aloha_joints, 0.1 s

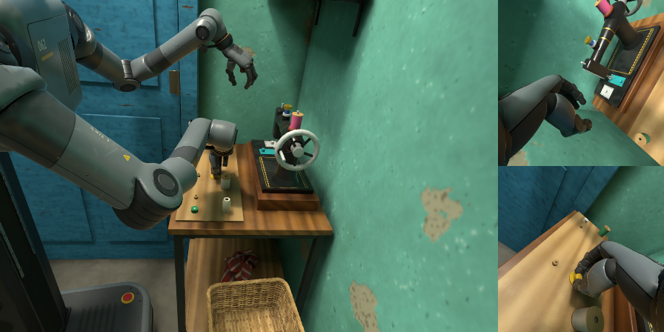R joints 44 16 -65 88 52 -53 -11, 480 157 27, 0 1 -100, 16 99 1, 7, tips 17 35 123, 25 61 125, 6 57 124, -13 40 63. L joints 21 48 -1 116 44 -87 -10, 592 351 284, 17 30 -94, -87 49 0, 31, tips 17 -22 123, 26 -70 124, 6 -71 124, -13 -40 67. Torso joints 658. Base. Camera 332 -662 548, 26 82 -50, 96 -25 10
[0.368, 0.842, -0.013, 2.028, 0.766, -1.511, -0.171, 0.33, 0.017, -0.022, 0.123, 0.026, -0.070, 0.124, 0.006, -0.071, 0.124, -0.013, -0.040, 0.067, 0.767, 0.277, -1.135, 1.540, 0.914, -0.931, -0.189, 0.08, 0.017, 0.035, 0.123, 0.025, 0.061, 0.125, 0.006, 0.057, 0.124, -0.013, 0.040, 0.063, 0.658, 0.000, 0.000, 0.000]

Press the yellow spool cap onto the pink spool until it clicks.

[0.368, 0.842, -0.013, 2.028, 0.766, -1.511, -0.171, 0.33, 0.017, -0.023, 0.123, 0.026, -0.070, 0.124, 0.006, -0.071, 0.124, -0.013, -0.040, 0.066, 0.767, 0.277, -1.135, 1.540, 0.913, -0.931, -0.189, 0.00, 0.017, 0.041, 0.121, 0.025, 0.057, 0.124, 0.006, 0.056, 0.123, -0.013, 0.040, 0.061, 0.658, 0.000, 0.000, 0.000]
